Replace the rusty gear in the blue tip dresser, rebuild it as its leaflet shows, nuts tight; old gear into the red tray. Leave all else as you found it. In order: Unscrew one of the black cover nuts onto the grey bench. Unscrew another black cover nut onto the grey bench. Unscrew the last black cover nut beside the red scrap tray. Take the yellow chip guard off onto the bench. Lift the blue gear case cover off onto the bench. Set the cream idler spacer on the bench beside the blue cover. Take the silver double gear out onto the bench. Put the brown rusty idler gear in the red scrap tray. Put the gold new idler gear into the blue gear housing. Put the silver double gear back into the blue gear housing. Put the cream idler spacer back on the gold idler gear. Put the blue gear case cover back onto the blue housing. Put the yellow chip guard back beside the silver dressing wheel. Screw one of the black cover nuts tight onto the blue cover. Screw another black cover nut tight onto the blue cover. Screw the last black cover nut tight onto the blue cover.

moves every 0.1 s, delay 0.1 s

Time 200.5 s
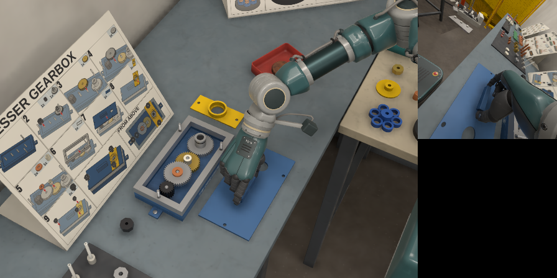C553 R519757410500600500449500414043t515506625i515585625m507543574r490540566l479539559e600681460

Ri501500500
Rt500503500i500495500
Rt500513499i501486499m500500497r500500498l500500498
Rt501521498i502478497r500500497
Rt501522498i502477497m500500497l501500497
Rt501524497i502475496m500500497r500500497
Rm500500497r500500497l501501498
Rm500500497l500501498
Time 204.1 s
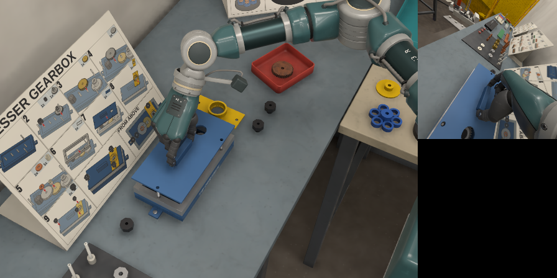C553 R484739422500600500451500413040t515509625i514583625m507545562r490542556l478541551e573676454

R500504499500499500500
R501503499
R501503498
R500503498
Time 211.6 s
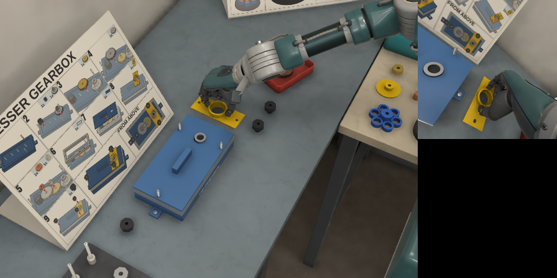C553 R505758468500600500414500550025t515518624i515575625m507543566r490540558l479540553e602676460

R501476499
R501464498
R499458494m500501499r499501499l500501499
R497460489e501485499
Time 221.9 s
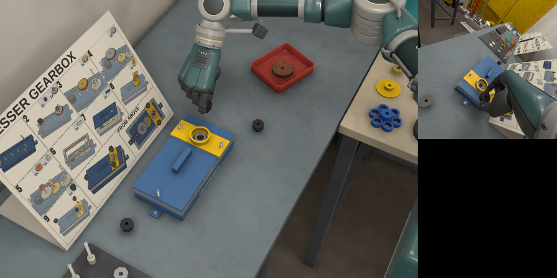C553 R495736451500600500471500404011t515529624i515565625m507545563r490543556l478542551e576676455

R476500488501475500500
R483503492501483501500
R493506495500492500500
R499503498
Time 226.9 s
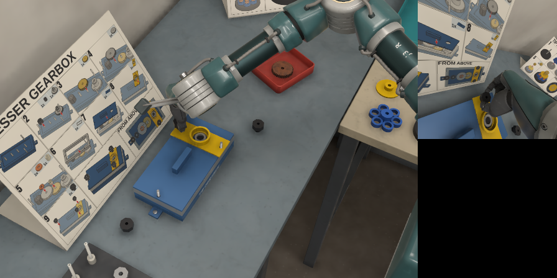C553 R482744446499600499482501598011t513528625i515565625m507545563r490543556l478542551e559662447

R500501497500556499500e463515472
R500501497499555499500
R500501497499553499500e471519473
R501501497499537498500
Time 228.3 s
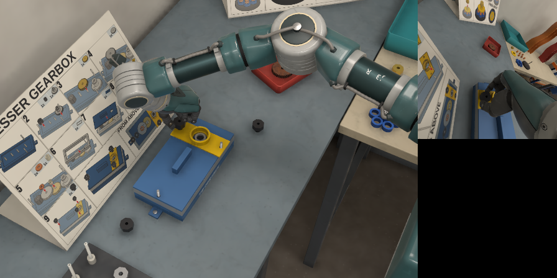C553 R482744446499600501582500557011t516530624i515566626m507545563r490543556l478542551e540671432

R501501498498489499500t500499500
R501500498499479500500t500499500i500502500
R501499498500464500500t500498500i500501500
R501499498500450500500t500497500i500503500e523480520
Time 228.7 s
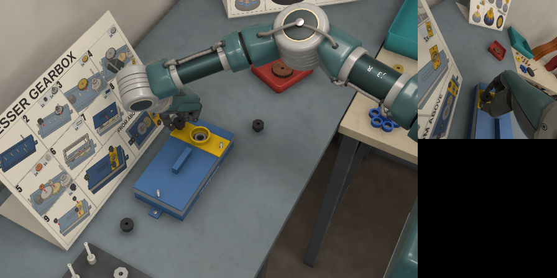C553 R482744446500600500571500570014t516528624i514569626m507545563r490543556l478542551e542669434

R501498498500444500500t499492500i500506500m500499505r500499502l500499503
R501498499500443500500t499492500i501504500m500498507r500498506
R500499499500444501500t499496500m499498508r500498504l501498506e539489525
R500499499500444501500i500499500m499500506r500497504
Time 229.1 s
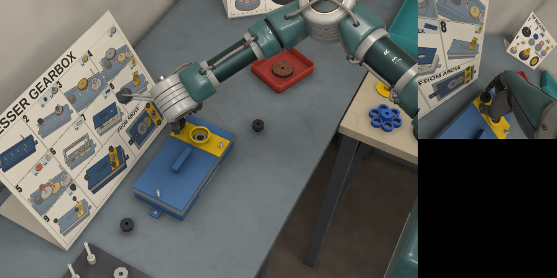C553 R482744446501600500500500600022t515521624i515574626m507544567r490542558l478541553e555662444

R500499499500443500500r500498504l500500503e541495521
R500499499500444500500m500500502l500500502
R500499499500451501500m500500502l500500502e532498513
R501500500500458501500r500501502e522494507
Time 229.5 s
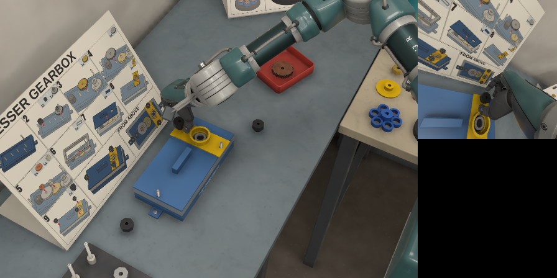C553 R482744445501600500426501567023t515520624i515573626m506543573r490539564l478540558e572659453

R500499499500463501500e511491502
R499499499499468500500
R499498500499472500500e508508504
R500499500500474501500e512524508
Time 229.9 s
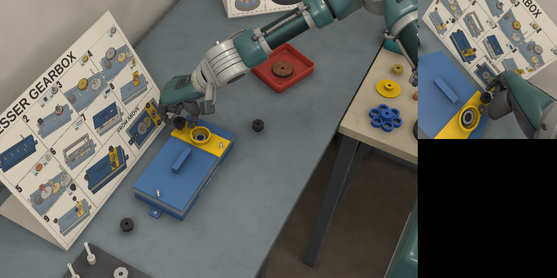C553 R482744445501600500401501517022t515521624i515573626m506543574r490540565l478539559e578655454

R501500500500474501500e513536509
R501499499500471500500e511543507
R501499498500468500500
R501499499500466500500e496542498
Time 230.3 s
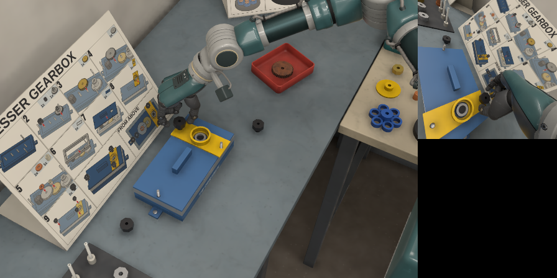C553 R482744445501600500403501478022t515521624i515573626m506543574r490540566l478539559e582668457

R501499498500462501500e487545494
R502501499500454500500
R500499499500447501500
R499499497500444501500
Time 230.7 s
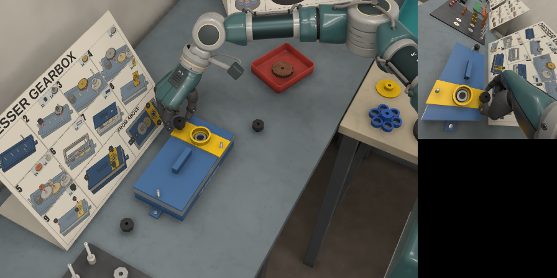C553 R483744446501600500430501429022t515521624i515573626m506543574r490540566l478539559e577684455

R500499497500450500500
R500497498500471500500
R501497498501490500500
hold
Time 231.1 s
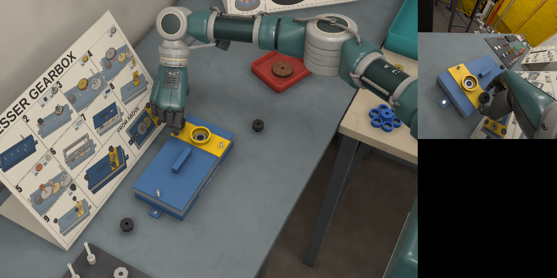C553 R482744445500600499488499401022t515521624i515573626m506543574r490540566l478539559e558686445

hold
hold
hold
R500499499
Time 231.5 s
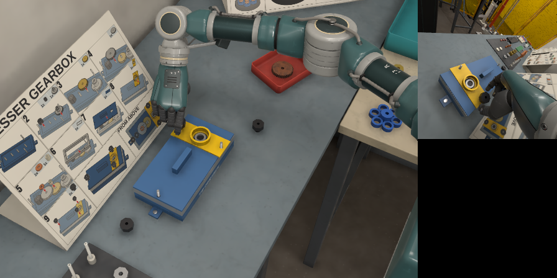C553 R482744445500600500490500401022t515521624i515573626m506543574r490540566l478539559e557686445

R500500499
hold
hold
hold
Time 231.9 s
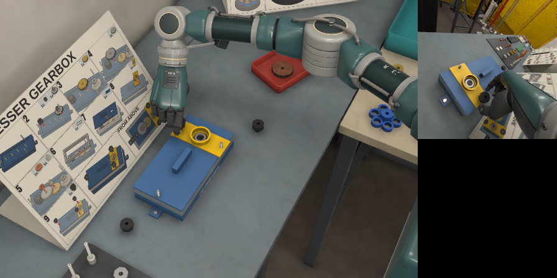C553 R482744446500600500489500401022t515521624i515573626m506543574r490540566l478539559e557686445

Rt500504500i500494500
R502499499t500505500i500493500
Rt500505500i500493499
R502499498500501500500t500504500i500493499
R501499498500503500500t500504500i500494500
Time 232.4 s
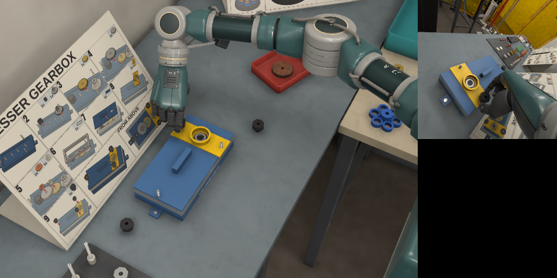C553 R482744446500600500489500401014t515525624i515566625m506543574r490540566l478539559e557686445

R501499498500506500500t500501500i500499500
R501499498500512500500t501506498i501494498m500500499e510497508
R501499499501519500500t501513496i502488495m500500497r500500497l501500497
R501499500501535500500t502518495i502484495
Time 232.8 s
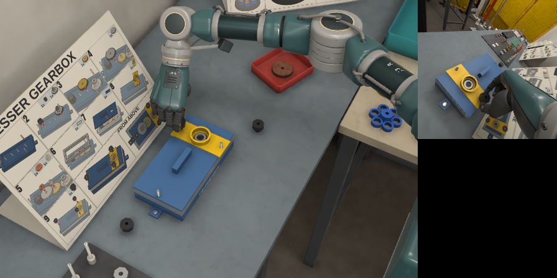C553 R482744445500600500476500403012t514526624i515564625m506543574r490540566l478539559e560685447

R500499499500548500500t503516496m500500497r500500497
R501498499500550500500t503516496m500500497r500500497l501500498
R500498499500546500500i503484495m500500497l501500498e533485513
R500499499500542501500m500500497r500500497l500500498
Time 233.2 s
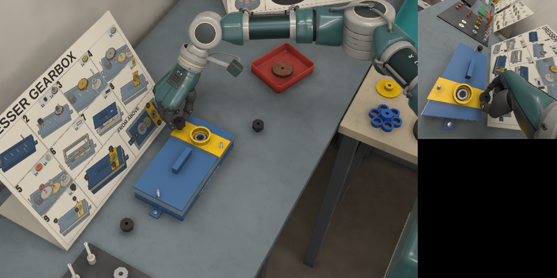C553 R482744446501600500422501437011t514528624i515564625m506544570r490540561l479540556e577684455

R500498499500538501500m500500497r500500497l500500498
R500498499500534501500e509483503
R500499499501532500500m500500497r500501498l500501498
R500499498501532500500e497485500
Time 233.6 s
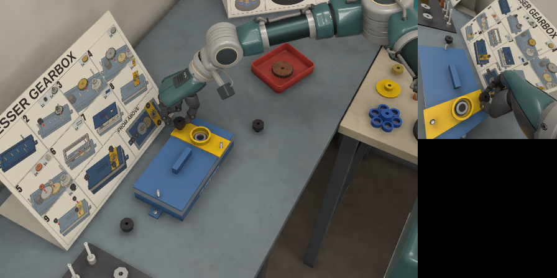C553 R482744446500600500401500486011t514528624i516564625m506544567r490540558l479540553e585677458

R500499498500534500500m500500497l500501498
R500499499500534500500m500501498r499501499
R500499499500537500500
R500499498500544500500e477501494
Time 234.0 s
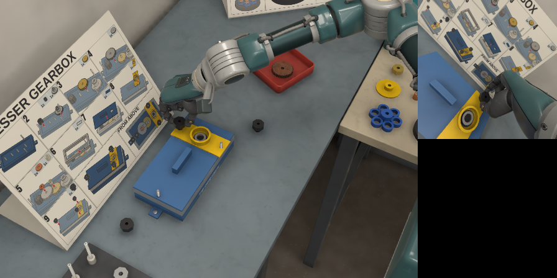C553 R482744446501600499406501534011t515528624i516564625m506544563r490541557l478541551e584673458

R500499498500551500500t504516496r500502499l500501499
R500498498501555500500
R500499498501557499500e455507481
R500499498500557499500
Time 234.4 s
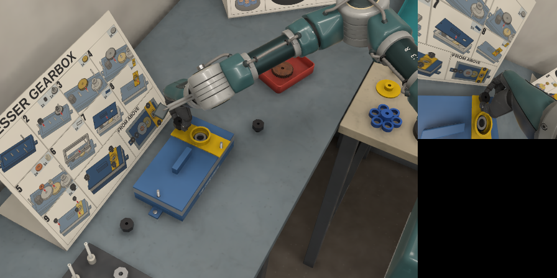C553 R482744446500600499454500589012t515527624i516564625m506545563r490543556l478542550e572674454

R500499498500557499500e454508474
R500499497500558499500
R500499497500558499500e461509470
R500500497499557499500e461501468
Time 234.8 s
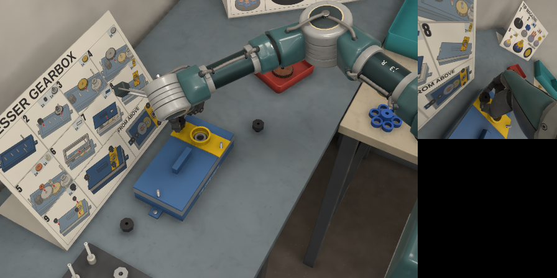C553 R482744446499600500536500593012t514527624i516564625m506545563r490543556l478542550e554678444

R500500496499552499500e467490469
R500499497499532500500e478491480
R500499497499512500500
R500499498
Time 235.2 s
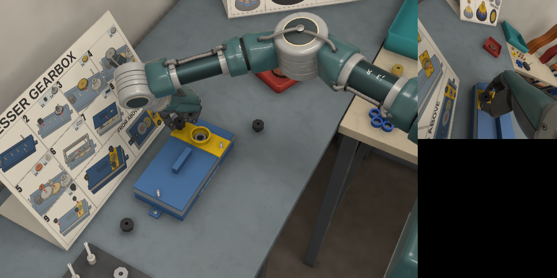C553 R482744446500600500582500557011t515528624i516565625m506545563r490543556l478542550e542676434

hold
hold
R500499498500498500500t503511497i501488497
R500499498500495500500t501503499i500497499
R500499498499488500500t500499500i500501500
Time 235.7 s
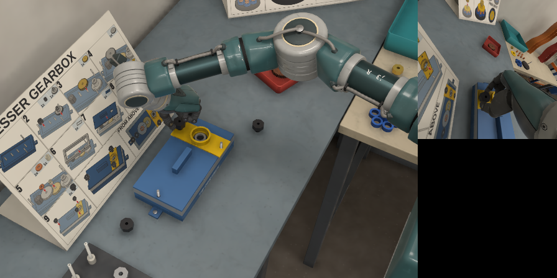C553 R482744446500600500582500558011t515528624i516565625m506545563r490543556l478542550e541676433

R500499498499479500500t500498500
R500499499500464501500t500498500i501501500
R500499499500451501500t500497500i501501500e526485523
R501499499500444500500t500494500i501505500m500499502r500499502l500499501
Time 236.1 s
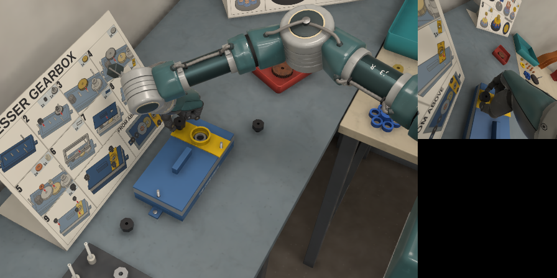C553 R482744446500600500559500581015t515526624i515568626m506545563r490543556l478542550e546673438

R501499499501443500500i500505500m500499506r500500504l500499503e536484525
R500499499501443501500i499504500m500498507r500499503l501498506
R500499499500443500500m500500506r500498506l500499504
R500499499500443500500m500500505r500498505e544496521
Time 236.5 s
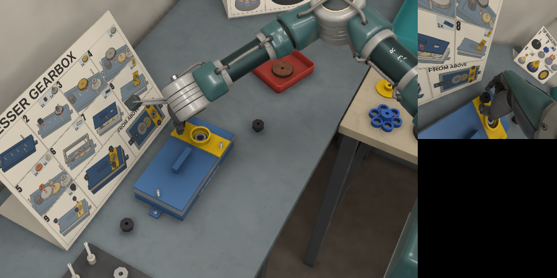C553 R482744446500600500479500598022t515521624i516573626m506543568r490542559l478540554e561667449

R500499499500445500500m500501504r500499505l500500502
R500499499500451501500r500500502e534496512
R500499499499457501500r500500502e521492506
R500499499499461500500l501500502
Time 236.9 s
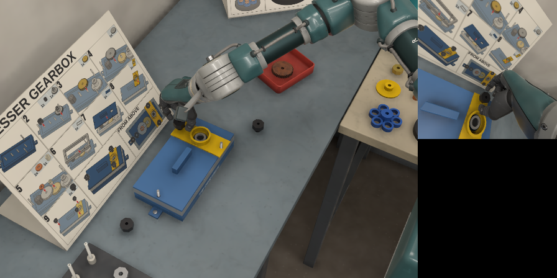C553 R482744445501600501415501553023t515520624i515573626m506544574r490540565l478540557e577665455

R500499500499466500500
R500499501499470501500
R500499500499471501500l500499501
R500499499500471501500e503524503
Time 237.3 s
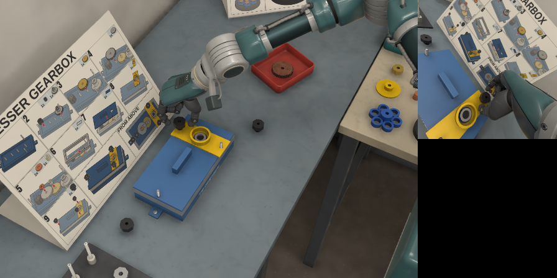C553 R482744445501600500400501504023t515520624i515573626m506544574r490540566l479540559e582664457

R500499498500469500500
R501499499500466500500
R501499499500464501500e491547496
R501500499500457500500e479552489
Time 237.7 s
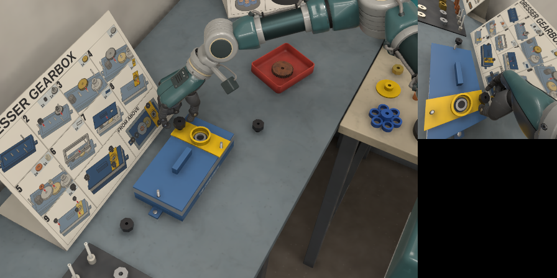C553 R482743446501600500408501460023t515520624i515573626m506544574r490540566l478539560e582673457

R503502500500448500500
R500500498500443500500
R500499497500444500500
R500497496500461500500
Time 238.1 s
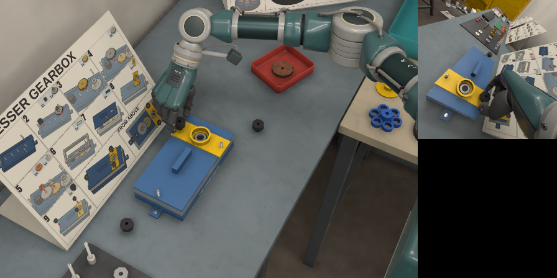C553 R482744446500600500457500410023t515520624i515573626m506544574r490540566l478539560e568688451

hold
hold
R502499500501499500500
hold
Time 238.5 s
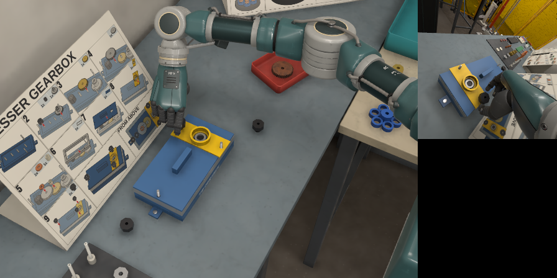C553 R482743445500600499490499400023t515520624i515573626m506544574r490540566l478539560e557687445

hold
Rt500501500i500497500
R501499499501501500500t500505500i500494500
Ri500494500
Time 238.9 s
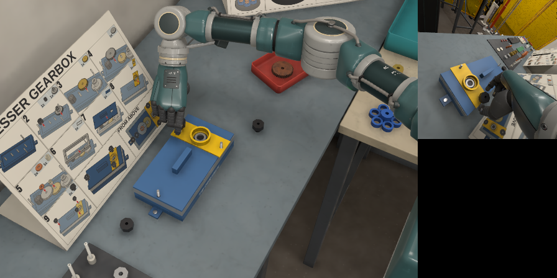C553 R482744446500600500491500400023t515521624i515573626m506544574r490540566l478539560e557687445

R501499499500501500500t500504500i500494499
R501499498500503500500t500504500i500494500
R501500498500506500500t500504500i500494500
R501500499500512500500t500499500i500499500e510500507
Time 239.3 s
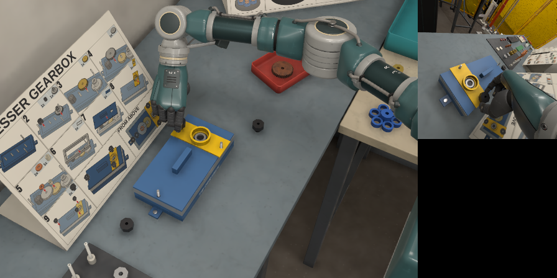C553 R482744446500600500488500401014t515526624i515566625m506544574r490540566l478539560e558687445

R501500499500519500500t501506499i501494498m500500499r500500499
R501499499500535499500t502512497i502488496m500500497r500500497l501500498
R500499500501548500500t502517495i502483494e547499522
R501499499500551500500m500500497r500500497l501501497
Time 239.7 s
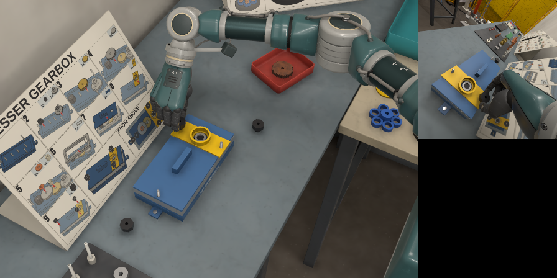C553 R482744445501600500459501409012t515527624i516564625m506544573r490540565l479539559e567688450

R501498499500548501500t501516495i502482494m500500497r500500497e537487514
R500499499500543501500m500500497r500500497l501500497
R500499499500539501500t502516496m500500497r500500497l500500498
R500499499500536500500m500500497r500500497l500500498e510485504
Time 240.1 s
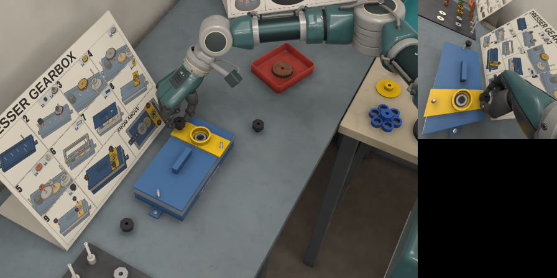C553 R482744446501600500410501457011t515528624i515564625m507544569r490540561l479539556e583683457

R500499499501534500500m500500497l500500498
R500499499501535500500m500500497r500501497l500501498e500486501
R501499500500536500500
R500499499500537500500m500501498l500501499
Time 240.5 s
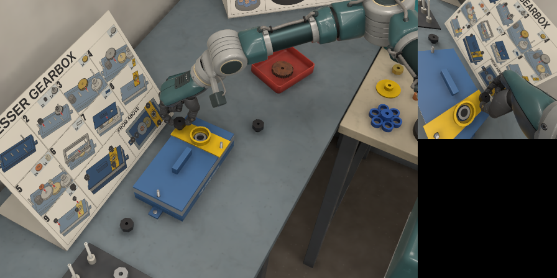C553 R482744445501600500400501507011t515528624i515564625m507544565r490540558l479540553e586677458

R500499499500542500500
R500499499500548500500r499501499l500501499
R500499499500553500500e466504489
R500499498501556500500
